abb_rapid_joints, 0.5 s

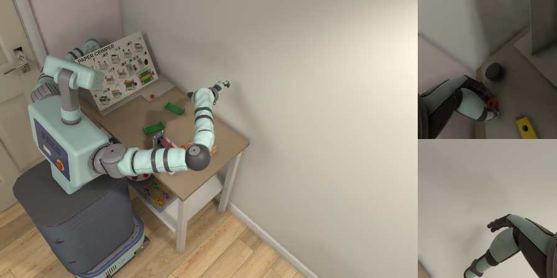R joints 107 81 -83 105 -140 50 -130, 648 -238 313, 47 7 -88, 87 13 48, 81, tips 13 -10 103, 18 89 104, 3 90 105. L joints 36 63 -11 64 72 -67 32, 588 573 20, 0 0 -100, -94 -33 0, 18, tips 13 -24 105, 20 -56 105, 5 -55 106. Torso joints 196. Base. Camera -255 -891 1363, 50 38 -78, 69 -72 9
T_ROB_R: MoveAbsJ [106.8,80.7,-83.5,104.8,-139.6,50.4,-130.4], vmax, fine, tool0;
T_ROB_R: g_MoveTo 80.6;
T_ROB_R: Set_thumb [12.6,-10.4,103.3];
T_ROB_R: Set_index [17.8,89.0,104.3];
T_ROB_R: Set_middle [3.4,89.6,105.3];
T_ROB_L: MoveAbsJ [36.4,63.2,-10.5,64.1,72.4,-66.6,31.9], vmax, fine, tool0;
T_ROB_L: g_MoveTo 18.5;
T_ROB_L: Set_thumb [13.2,-24.0,105.3];
T_ROB_L: Set_index [19.8,-55.6,105.5];
T_ROB_L: Set_middle [5.2,-54.6,106.0];
Set_torso [195.5];
Set_base [0.0,0.0,0.0];

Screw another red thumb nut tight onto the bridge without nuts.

T_ROB_L: g_MoveTo 1.7;
T_ROB_L: Set_thumb [13.7,-37.3,101.5];
T_ROB_L: Set_index [19.1,-50.0,103.6];
T_ROB_L: Set_middle [5.2,-49.0,104.0];
Set_base [0.0,0.2,0.0];
